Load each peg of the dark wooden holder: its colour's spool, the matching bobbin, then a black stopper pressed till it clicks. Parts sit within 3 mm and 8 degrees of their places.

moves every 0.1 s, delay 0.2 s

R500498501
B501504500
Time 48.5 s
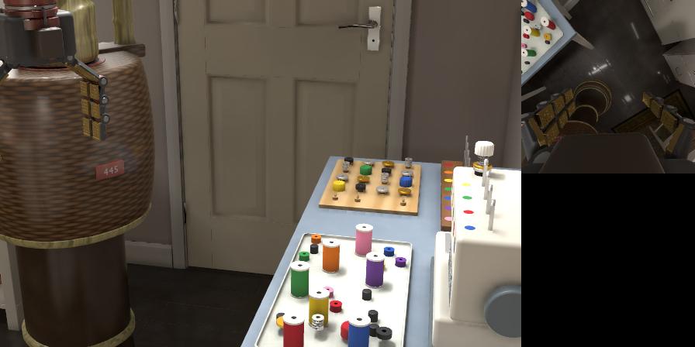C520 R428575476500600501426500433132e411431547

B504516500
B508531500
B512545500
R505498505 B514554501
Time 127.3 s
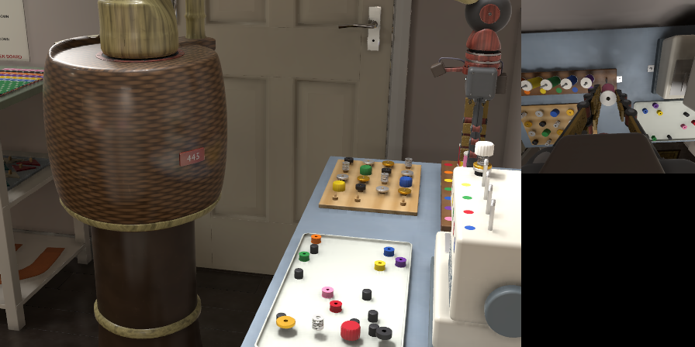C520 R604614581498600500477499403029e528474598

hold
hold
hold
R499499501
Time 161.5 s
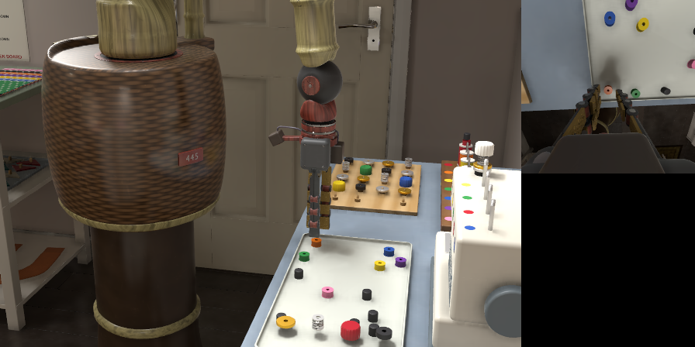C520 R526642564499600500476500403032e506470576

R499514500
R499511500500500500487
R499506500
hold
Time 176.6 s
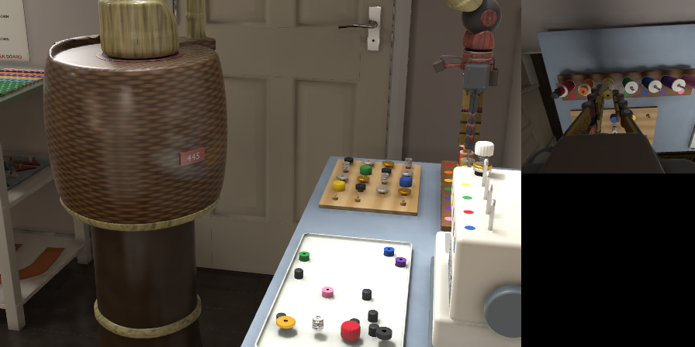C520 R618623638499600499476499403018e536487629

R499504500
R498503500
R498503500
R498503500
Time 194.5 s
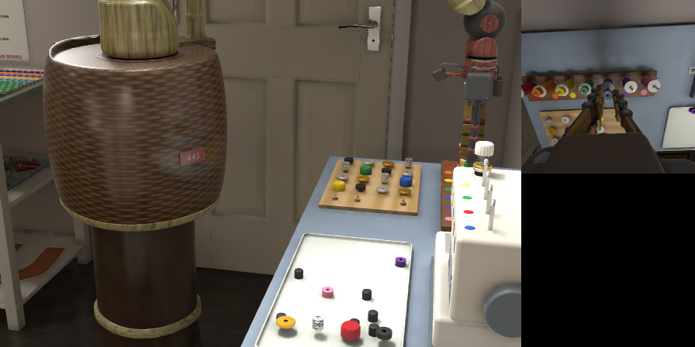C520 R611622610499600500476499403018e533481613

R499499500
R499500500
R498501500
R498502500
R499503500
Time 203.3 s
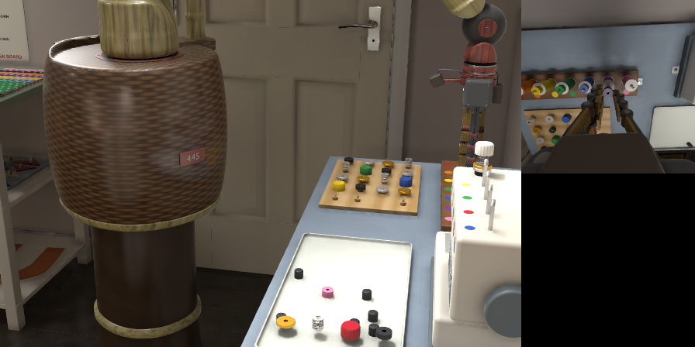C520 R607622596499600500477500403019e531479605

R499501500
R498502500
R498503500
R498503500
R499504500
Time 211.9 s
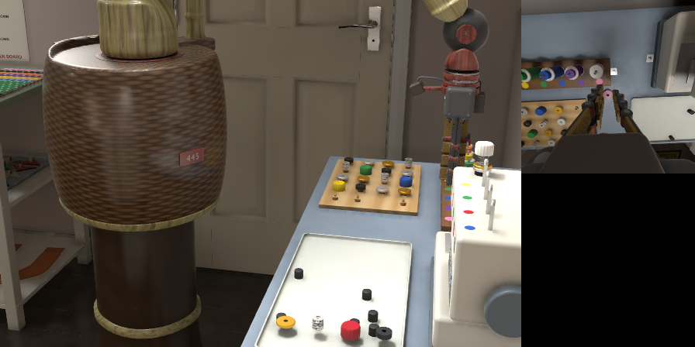C520 R597621580498600499476499403018e527475596

R512503504
R503504502
hold
R498498500
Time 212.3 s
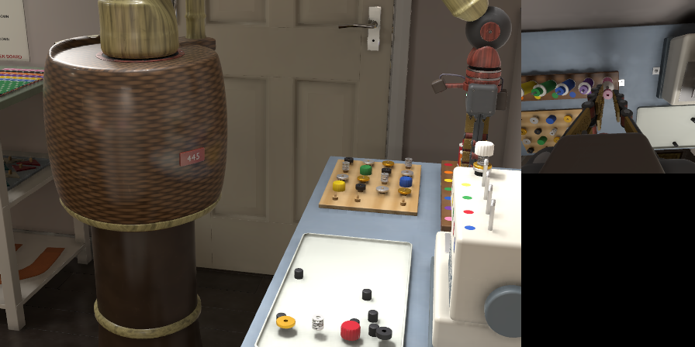C520 R605622582499600500476499403018e530479597

hold
hold
R499500500
R499501500
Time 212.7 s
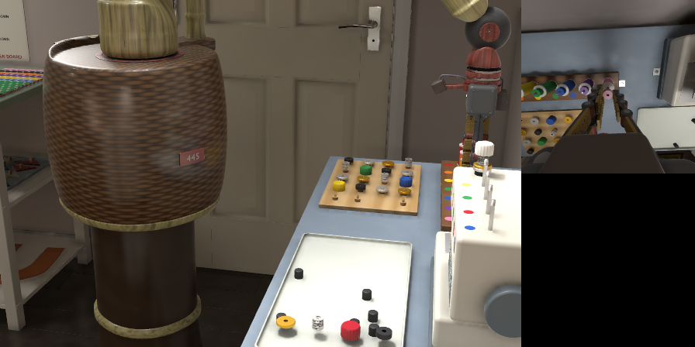C520 R605621582499600500476499403018e530479597

R499502500
R499503500
R498504500
R498503500
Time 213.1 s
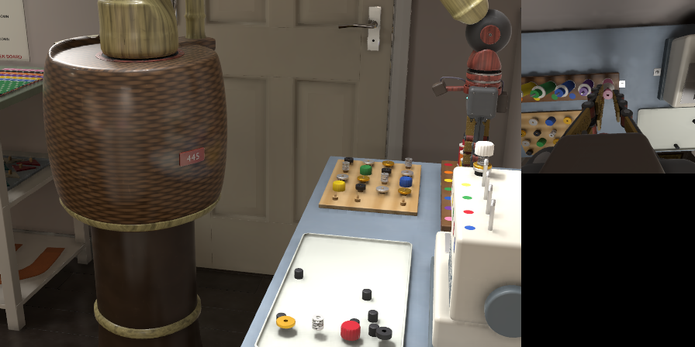C520 R605623582499600500476499403018e531480597

R499503500
R499503500
R498504500
R498503500
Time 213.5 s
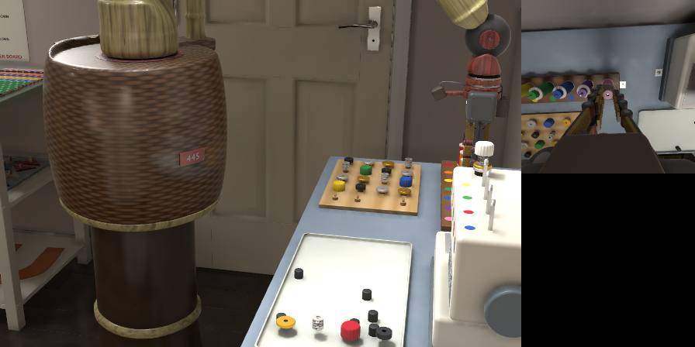C520 R605625581499600500476499403018e531482597

R498504500
R499504500
R499504500
R499502500500500500511
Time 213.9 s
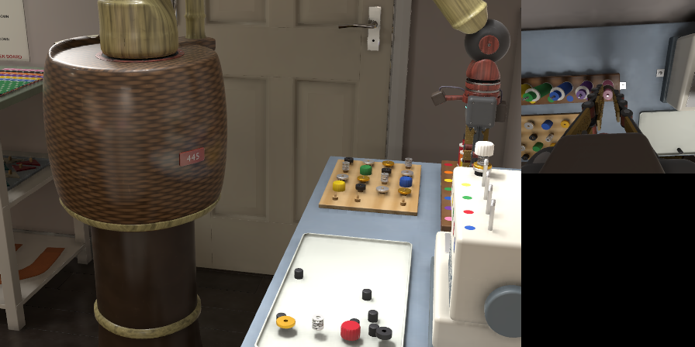C520 R605628581499600500476499403018e532484597

R498501500
hold
hold
hold
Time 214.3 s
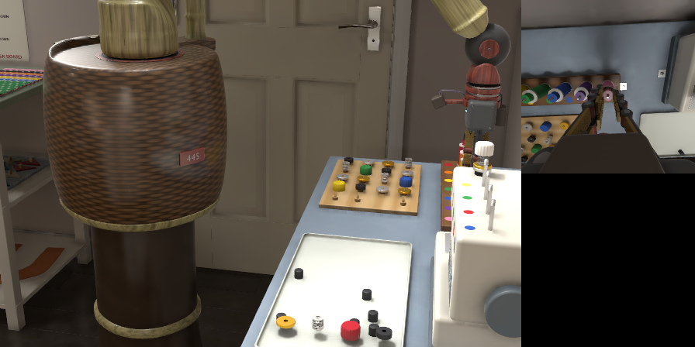C520 R605629581499600500476499403020e532485597

hold
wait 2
R499487501
R497476500
R490464496500501499500
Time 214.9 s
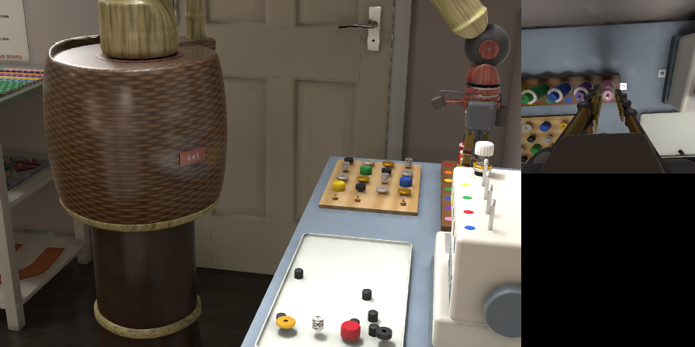C520 R605629581499600500476499403029e532484597

R477464492500502500500
R464476486500504500500
R453495481500504501500
R449508477500504501500
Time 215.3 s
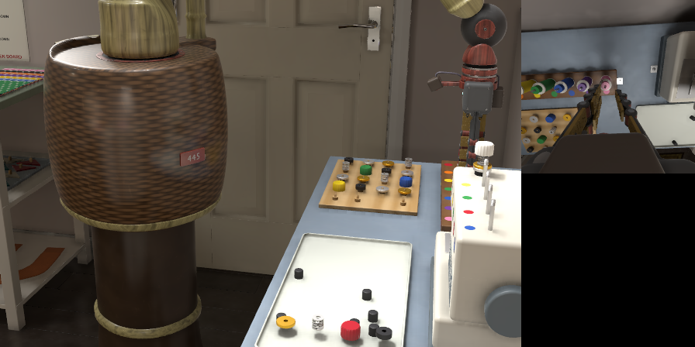C520 R599616580500600499475499403029e525471596

R450511476500504500500
R451512475500504500500
R450512474500503501500
R451511473500503501500
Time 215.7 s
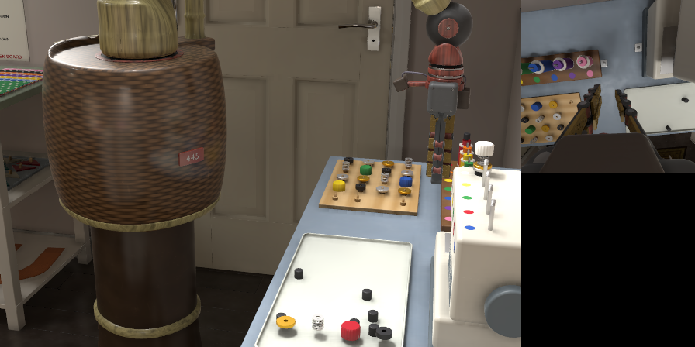C520 R579620570500600500469500405029e517466589

R452511472500504500500
R453512471499504500500
R453512470499504500500
R453512470499504501500
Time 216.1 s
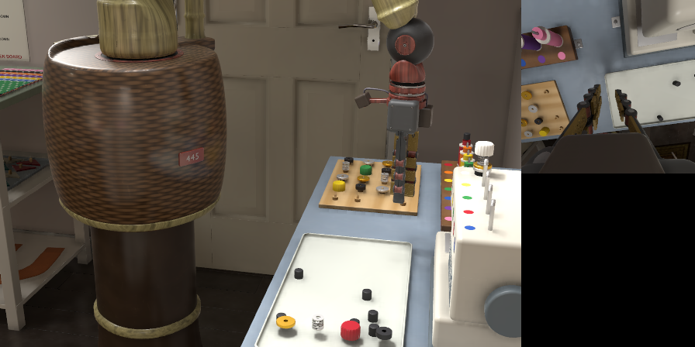C520 R560625559500600500464500407029e511465580

R454512470500504501500
R454512470500503500500
R454511470499503500500
R454511470499504500500
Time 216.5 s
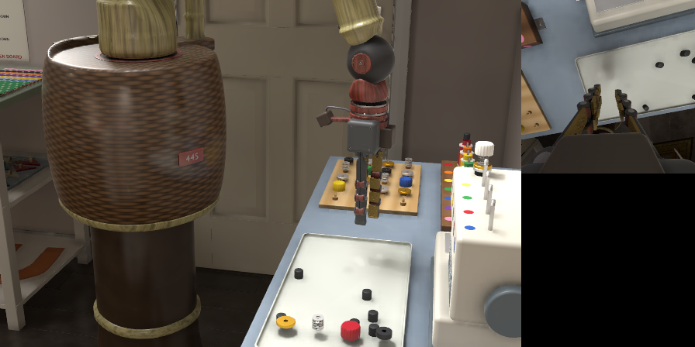C520 R542631547499600500459500409029e504467570

R456512472499504501500
R461513476500504501500
R469512481499503501500
R480511489499502500500
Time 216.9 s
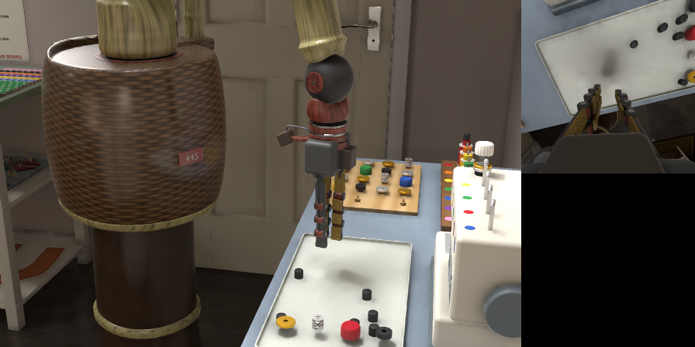C520 R524636535500600500454500411029e496469559

R489510495
hold
R498501500
hold
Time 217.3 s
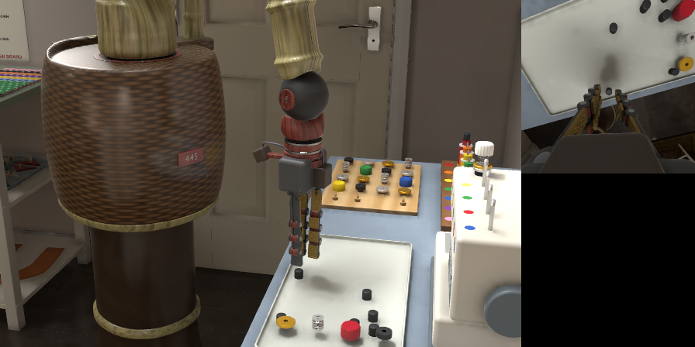C520 R516641531500600500452500412029e494473555

hold
R499505500
R499512500
R499514500
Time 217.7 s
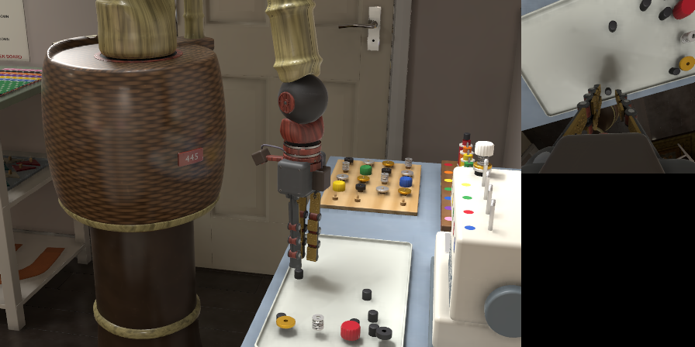C520 R516641531500600500452499412029e494473555

R499510499500500500486
R499505500
R498502501
hold
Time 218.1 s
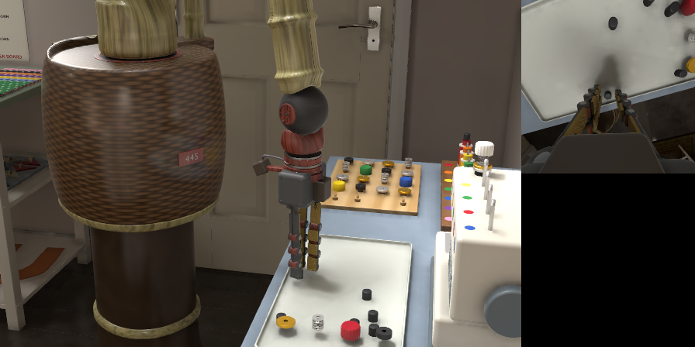C520 R517647531499600500452499412029e495478554

hold
R499499500500500500472
hold
hold
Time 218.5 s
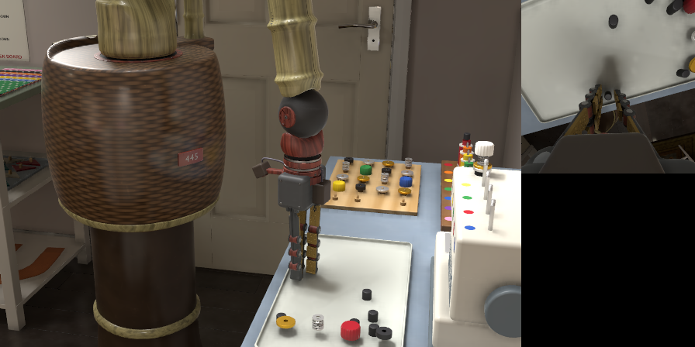C520 R517647531499600500452499412017e495478554

hold
hold
hold
hold
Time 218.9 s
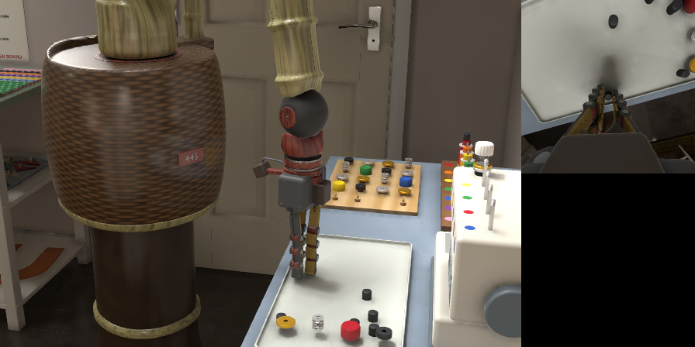C520 R517647531499600500452499412015e496478554

hold
R502491504
R507483510500499500500
R519480523500498500500
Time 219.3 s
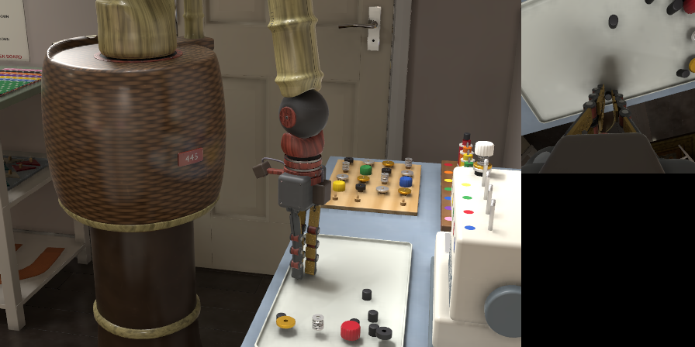C520 R517647531499600500452499412014e496477554

R528483535500498500500
R535487541500497500500
R536488542
R536490543501497499500
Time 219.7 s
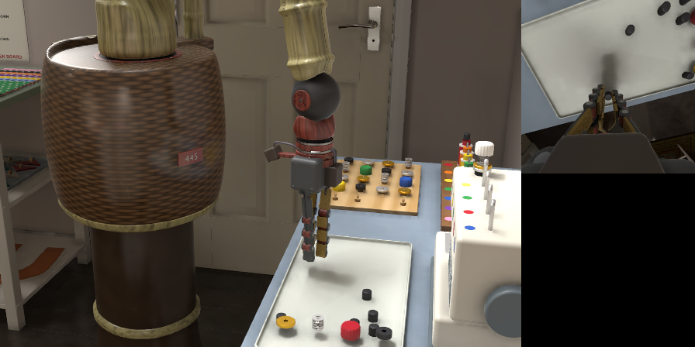C520 R525641541499600499454498411014e501472565

R536490543501497499500
R536490543
R536489542501498499500
R536489543501497500500
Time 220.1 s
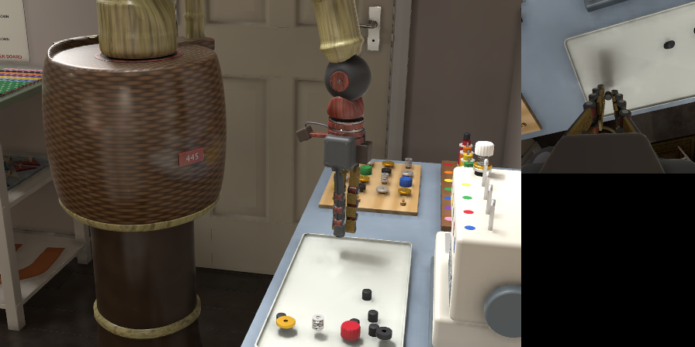C520 R541637558499600499458498409014e510469579

R536490543501497500500
R537490543501498499500
R536490542501498499500
R536489542501497499500
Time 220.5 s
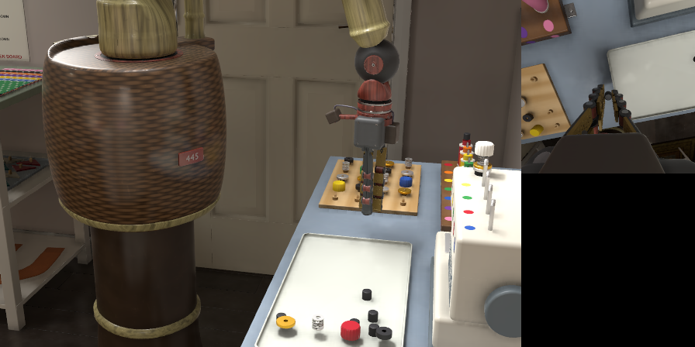C520 R556633576498600498461498408014e516468592

R536489543501497500500
R537489543501498500500
R536490543501498500500
R536489542501497499500
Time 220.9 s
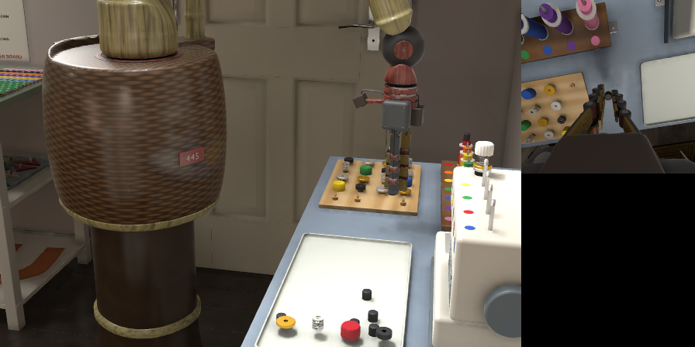C520 R571630593498600499465498407014e521469604

R536490542501497499500
R536489542501498499500
R536489542501498499500
R535489542501497499500
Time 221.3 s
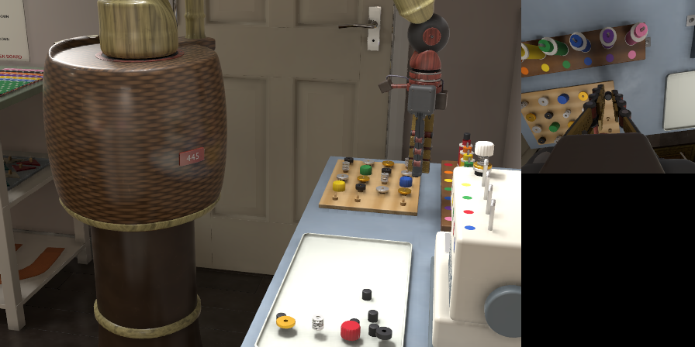C520 R586626610498600499468498405014e526472615

R535489543500497499500
R535489543500497500500
R535489542
R535490541501498499500
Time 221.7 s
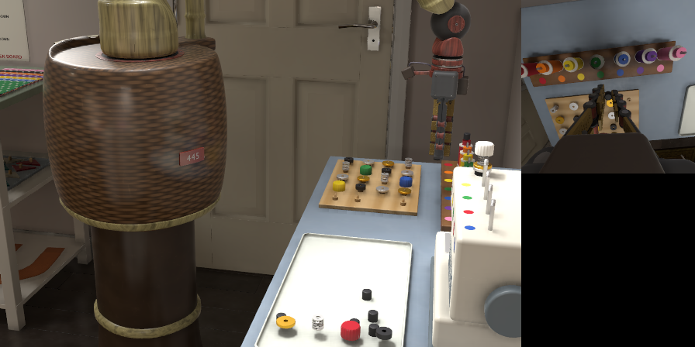C520 R601623628499600499471498404014e530477625

R534491540501497499500
R530493536501497499500
R524496530
R515501520500499499500
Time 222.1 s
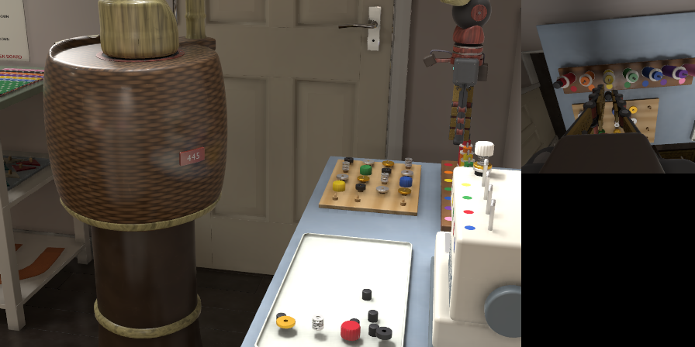C520 R616619644498600499475499403014e535486633

R508504511
R502504504
hold
hold
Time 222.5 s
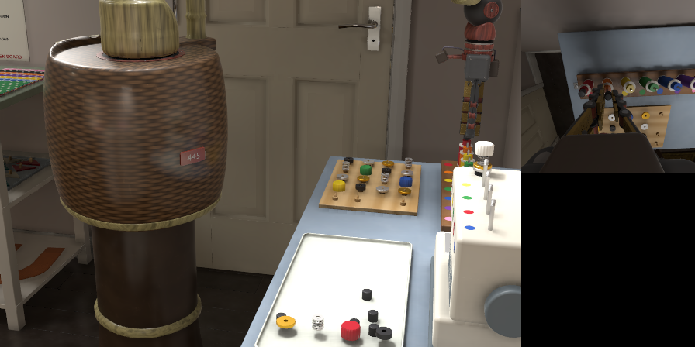C520 R623621652499600499476498403014e537491636

hold
hold
hold
R499499500
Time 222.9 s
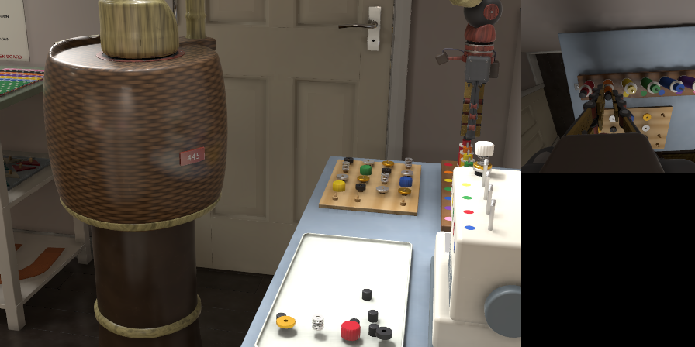C520 R623621652499600499476499403014e537491636

R499501500
R498502500
R498502500
R498501500
R498502500
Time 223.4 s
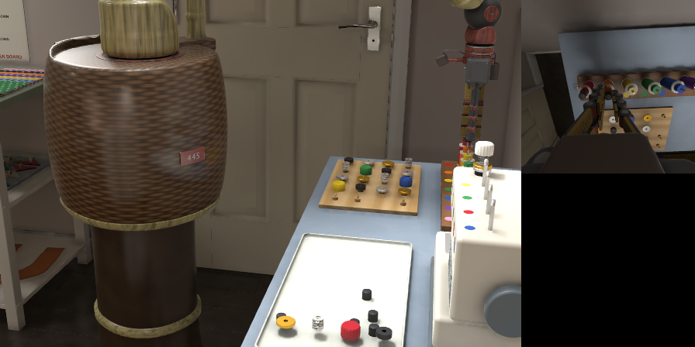C520 R623623652499600499476499403014e538493636

R499502500
R499502500
hold
hold
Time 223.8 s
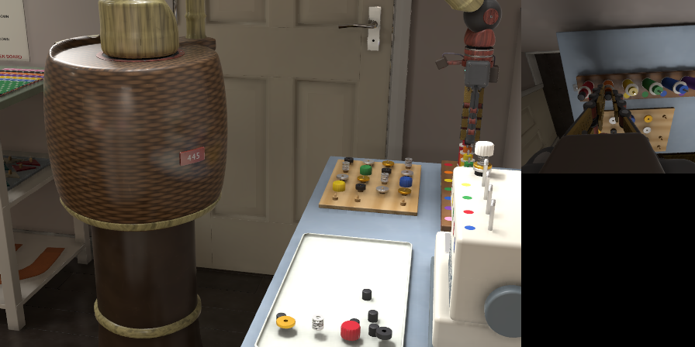C520 R623624652499600499476499403014e538494636

hold
R497503500
R496508499
R495512499
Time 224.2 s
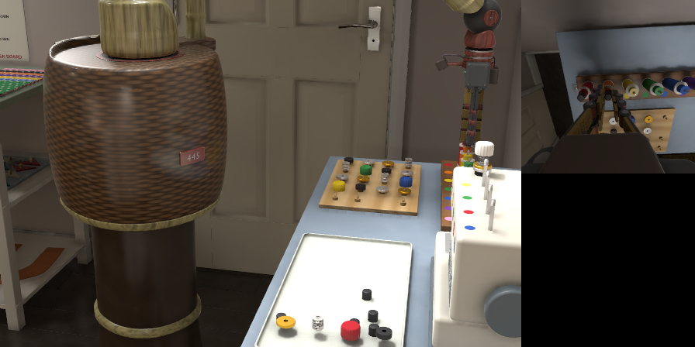C520 R623625652499600499476499403014e538494636

R494516499
R493518499
R493518499
hold
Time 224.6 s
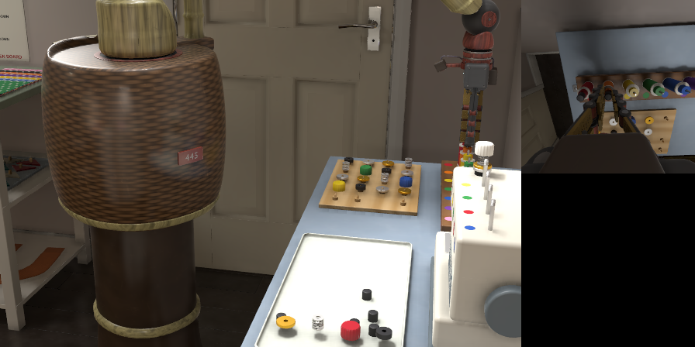C520 R623625652500600499476499403014e539495636

R494517499
R495512499
R497506499
R498501500
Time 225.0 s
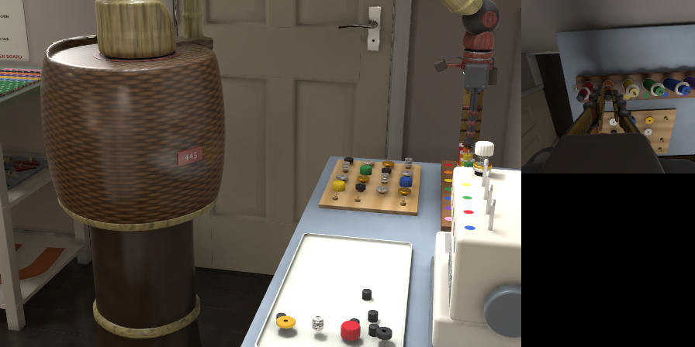C520 R623625652499600499476499403014e539496636

R499497500
R499496500
hold
hold
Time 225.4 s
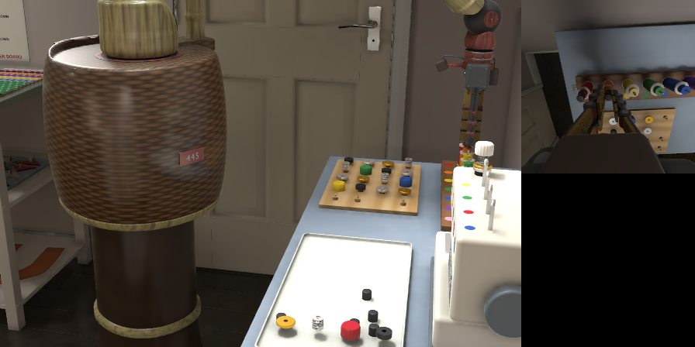C520 R623625652498600499476499403014e538495636

R497497500500500500500
hold
hold
hold
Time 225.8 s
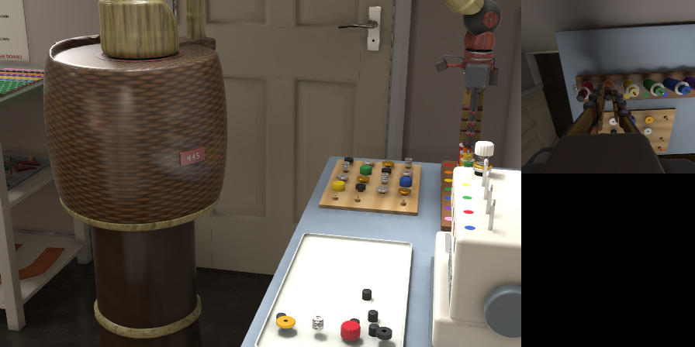C520 R623625652499600499476499403014e538494636

R497497500500500500511
hold
hold
hold
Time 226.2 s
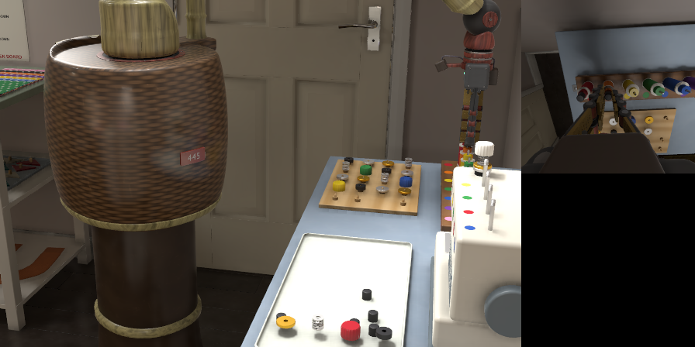C520 R623625652499600499476499403014e538494636

hold
hold
R499498500
hold
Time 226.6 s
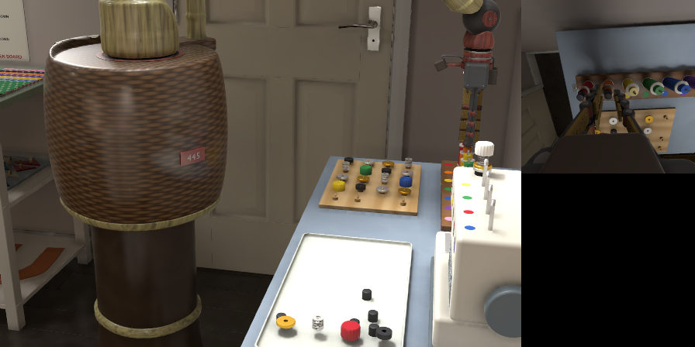C520 R622625652499600499476499403025e538494636

hold
hold
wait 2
R498486499500500500503
R496476495
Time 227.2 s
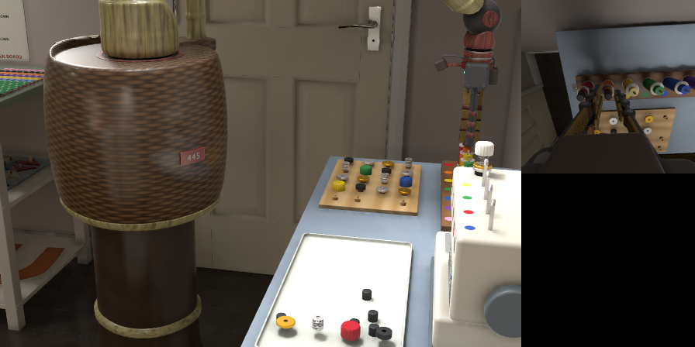C520 R622625652499600499476499403025e538494636

R487476481
R473487465
R465497455
R465501453
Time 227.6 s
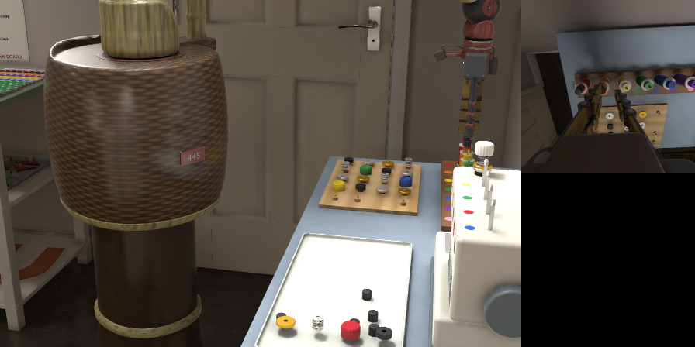C520 R617618645499600499476499403028e535484632

R465506454500500500500
R467507454
R467507453
R467506453
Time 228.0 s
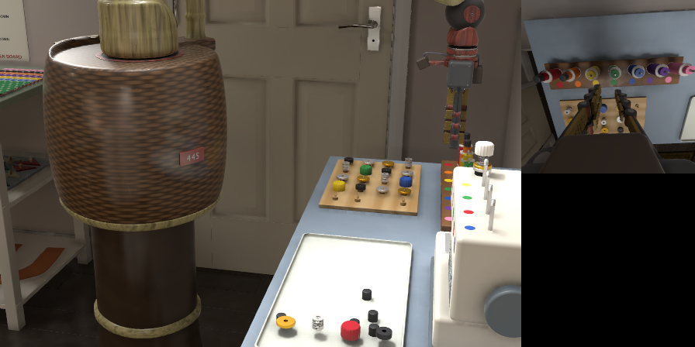C520 R604620626500600500476500403028e530476622

R467506452
R468505452
R468506451
R469506451
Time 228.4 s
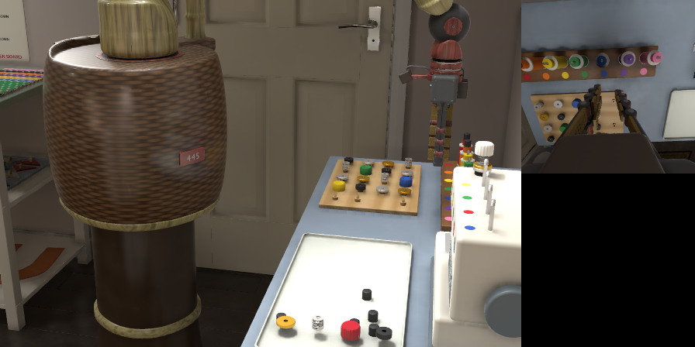C520 R591624606499600500476500403028e526472611

R469507451
R470506451
R470506451
R471506450
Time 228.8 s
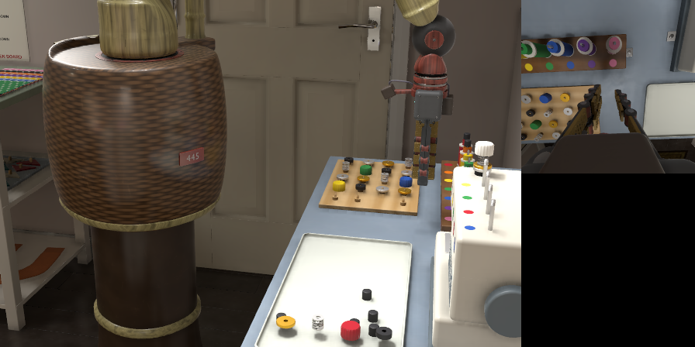C520 R579627586499600500476500403028e522470598

R471506450
R472506449
R473505449
R473506449
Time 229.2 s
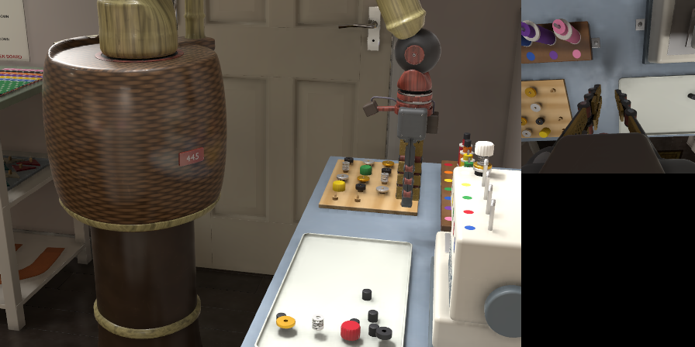C520 R567630566499600501476500403028e517471585

R474506449
R474506448
R475506448
R476506448
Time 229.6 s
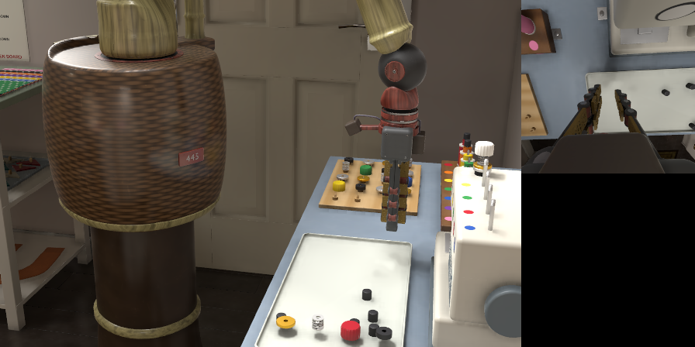C520 R557633545499600501476501403028e512473571

R477506448
R478507450
R480507455
R484508464
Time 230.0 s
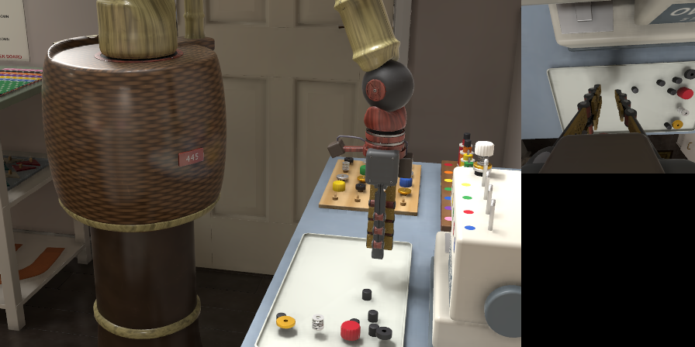C520 R548637524499600501476501403028e506478558

R490509476
R494509488
R497505496
hold
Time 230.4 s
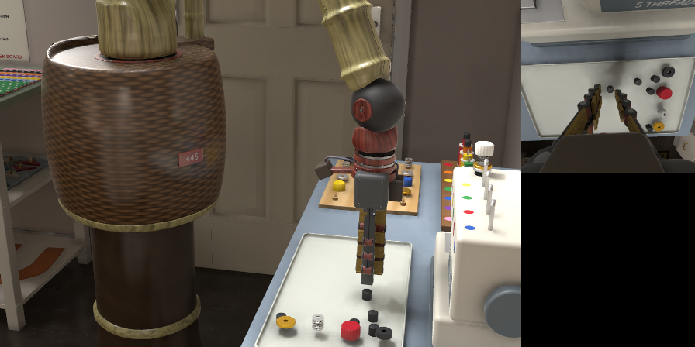C520 R543641513499600501476500403028e503482551

R500498500
hold
R499500500
R499505500
R499511500
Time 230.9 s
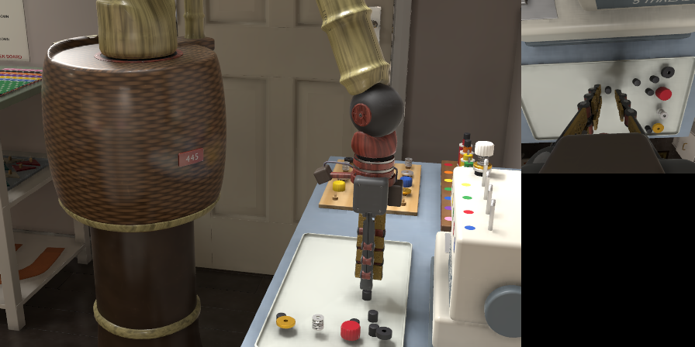C520 R543642513499600500476500403028e503483551

R499513500
R498511500500500500487
R498505500
R498501501
